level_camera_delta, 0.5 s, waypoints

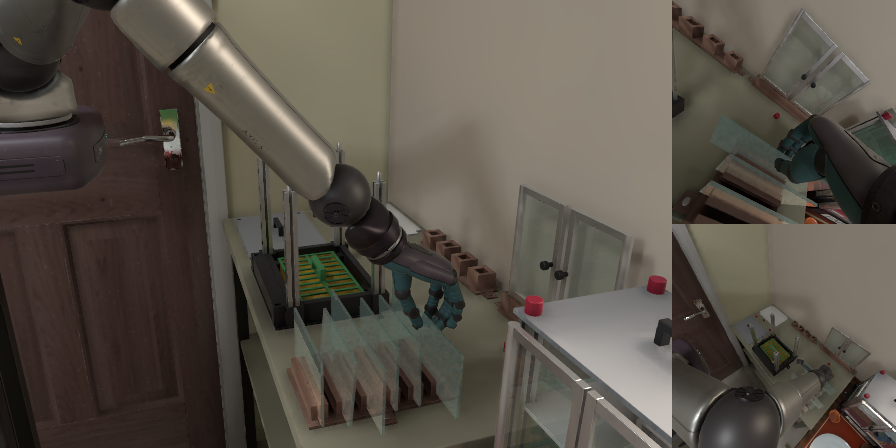R 119 412 715, 6 100 2, 96 -6 29, 1, tips 15 40 124, 21 55 126, 4 56 125, -12 56 122, -28 69 109. Base. Camera 506, 0 35 94, 100 1 0

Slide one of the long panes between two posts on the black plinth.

R500430500500500500499t499509498i500495498m501498500r501499500l500500500 B500500500
